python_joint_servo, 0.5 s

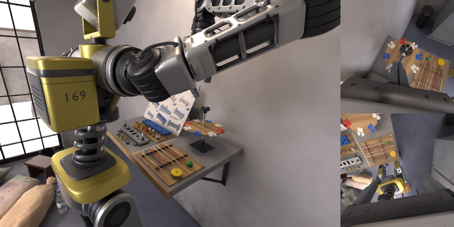R joints 133 54 -96 124 -43 100 83, 258 -179 395, -17 3 -98, -16 -99 0, 110. L joints 97 24 -96 81 -70 57 -35, 530 -17 264, 12 -54 -83, -99 -8 -10, 2. Torso joints 466. Base. Camera -196 -496 454, 70 64 -32, 68 -73 3
right.servo_j([2.314, 0.935, -1.673, 2.168, -0.746, 1.753, 1.452])
right.gripper.move(0.110)
left.servo_j([1.697, 0.414, -1.679, 1.409, -1.215, 0.990, -0.609])
left.gripper.move(0.002)
torso.move(0.466)
base.move(0.000, 0.000, 0.000)

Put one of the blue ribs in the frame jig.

left.servo_j([1.586, 0.211, -1.647, 1.138, -1.330, 0.966, -1.413])
left.gripper.move(0.000)
